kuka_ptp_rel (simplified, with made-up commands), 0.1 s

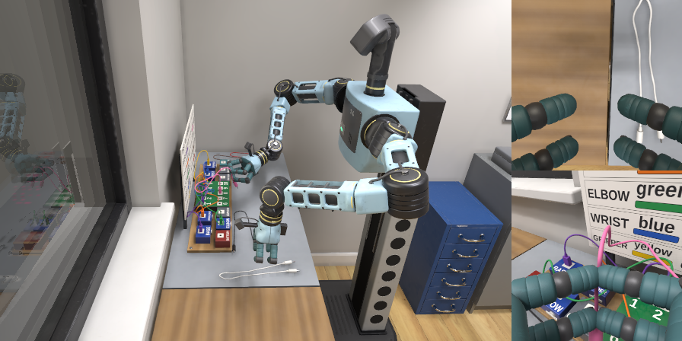R joints 78 44 -118 115 -37 -42 -148, 525 -28 162, 78 58 -24, 58 -81 -9, 0, tips 19 -4 108, 19 6 108, -19 6 107, -19 -6 108. L joints 107 81 -121 112 -97 70 -58, 435 380 135, 12 0 -99, 0 -100 0, 27, tips 19 22 109, 19 -21 109, -19 -22 109, -19 21 109. Torso joints 739. Base. Camera 524 1174 854, -7 -87 -48, -100 6 4

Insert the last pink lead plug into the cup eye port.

R: PTP_REL {A1 -2.75, A2 -4.87, A3 1.37, A4 -3.06, A5 0.34, A6 -7.93, A7 -1.57}
L: GRIP(26.9)
